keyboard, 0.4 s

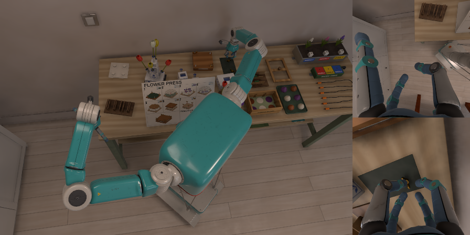R 439 1338 1175, 1 100 -1, 85 0 52, 28, tips 0 -21 123, 21 0 123, 0 21 123, -21 0 123. L -335 979 445, -25 94 21, 64 0 76, 24, tips 0 19 123, 94 0 110, 0 -18 123, -96 0 108. Base. Camera 1390, 4 89 45, 100 -4 0

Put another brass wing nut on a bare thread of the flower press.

R> a4 f8 s1 q31 x8 thumb 0 2 1 index -2 0 0 middle 0 -1 1 ring 1 0 1
